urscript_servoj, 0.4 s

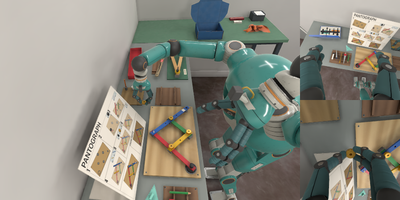R joints 107 44 -62 79 89 -100 -114, 568 -87 118, 0 1 -100, -99 12 1, 14, tips 0 -17 145, 12 15 146, -12 15 147. L joints 89 132 -19 116 -60 82 -55, 378 376 434, 68 -2 -74, 3 -100 6, 126, tips 0 75 145, 12 -74 147, -12 -74 147. Torso joints 408. Base. Camera 505 652 809, 3 -73 -68, -100 2 -6
servoj([1.8599, 0.7671, -1.0784, 1.3852, 1.5488, -1.7506, -1.9960]) # right
rq_move(226) # right
set_thumb([0.000, -0.017, 0.145]) # right
set_index([0.012, 0.015, 0.146]) # right
set_middle([-0.012, 0.015, 0.147]) # right
servoj([1.5598, 2.3035, -0.3318, 2.0243, -1.0396, 1.4356, -0.9664]) # left
rq_move(0) # left
set_thumb([0.000, 0.075, 0.145]) # left
set_index([0.012, -0.074, 0.147]) # left
set_middle([-0.012, -0.074, 0.147]) # left
set_torso([0.408])
set_base([0.000, 0.000, 0.0000])

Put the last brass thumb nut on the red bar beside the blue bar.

servoj([1.9332, 0.5314, -1.1164, 1.3163, 1.5469, -1.7303, -2.4118]) # right
rq_move(255) # right
set_thumb([0.000, -0.006, 0.141]) # right
set_index([0.012, 0.008, 0.144]) # right
set_middle([-0.012, 0.004, 0.143]) # right
servoj([1.5616, 2.3034, -0.3382, 2.0278, -1.0406, 1.4320, -0.9662]) # left
set_torso([0.409])
set_base([0.000, 0.000, 0.0002])
